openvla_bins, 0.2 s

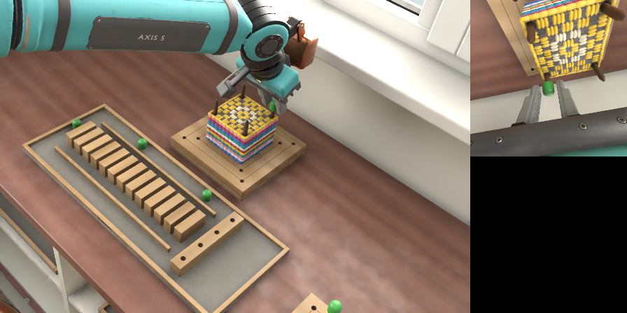R 76 -104 1063, 18 45 88, -73 -53 43, 27. Camera 1593, 11 -71 -70

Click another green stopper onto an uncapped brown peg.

129 120 119 128 128 128 62
